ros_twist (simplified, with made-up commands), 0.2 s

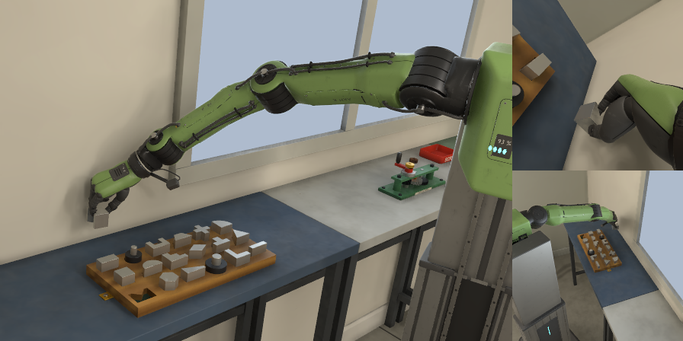R 174 -830 101, -15 -43 -89, 89 -45 7, 7, tips 15 32 124, 16 62 125, 7 45 63, -10 42 56. Camera 1273 31 786, -85 -37 -37, -44 89 12

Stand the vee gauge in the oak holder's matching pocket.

twist: {linear: {x: 0.117, y: 0.002, z: 0.009}, angular: {x: -0.41, y: -0.20, z: -0.65}}
gripper: {position: 0.000}
thumb: {thumb_x: 0.000, thumb_y: 0.000, thumb_z: 0.000}
index: {index_x: 0.000, index_y: 0.000, index_z: 0.000}
middle: {middle_x: 0.000, middle_y: 0.000, middle_z: 0.000}
ring: {ring_x: 0.000, ring_y: 0.000, ring_z: 0.000}
